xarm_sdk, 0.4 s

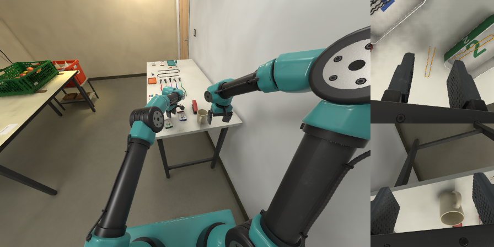R 527 -270 216, 0 0 -100, 0 100 0, 94. L 808 -13 54, 0 0 -100, -72 70 0, 44. Camera 51 -12 685, 71 -10 -70, -15 -99 0
right.set_servo_cartesian([527.0, -269.5, 216.1, -180.0, 0.0, -180.0])
right.set_gripper_position(850)
left.set_servo_cartesian([808.2, -12.8, 53.8, -179.9, -0.1, -134.0])
left.set_gripper_position(397)

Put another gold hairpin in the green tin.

right.set_servo_cartesian([526.9, -269.5, 216.0, -180.0, 0.0, -180.0])
left.set_servo_cartesian([833.9, 15.3, 40.9, -180.2, 0.3, -133.5])
left.set_gripper_position(225)
